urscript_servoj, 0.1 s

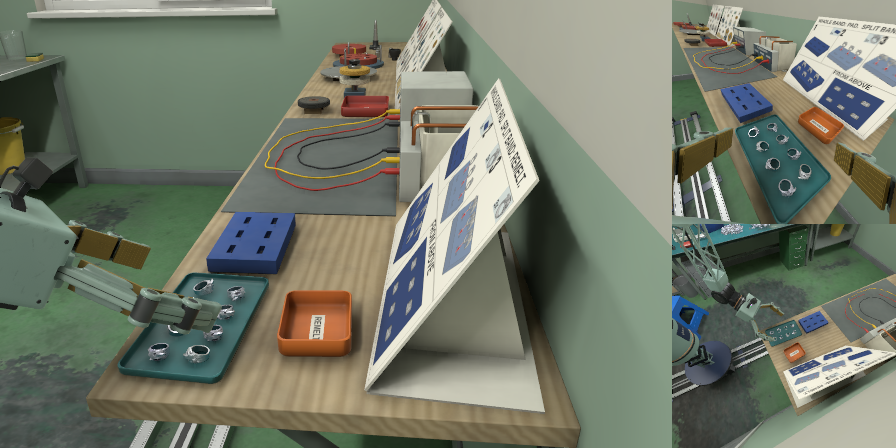R joints 16 45 137 -154 55 0, 730 -335 931, 59 -55 -59, -68 -73 0, 176. Torso joints 144. Base. Camera 172 -602 1295, 89 11 -44, 11 -99 -2
servoj([0.2879, 0.7797, 2.3855, -2.6847, 0.9586, 0.0079])
rq_move(0)
set_torso([0.144])
set_base([0.000, 0.000, 0.0000])

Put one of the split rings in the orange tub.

servoj([0.2819, 0.7872, 2.3815, -2.6840, 0.9679, 0.0170])
rq_move(58)
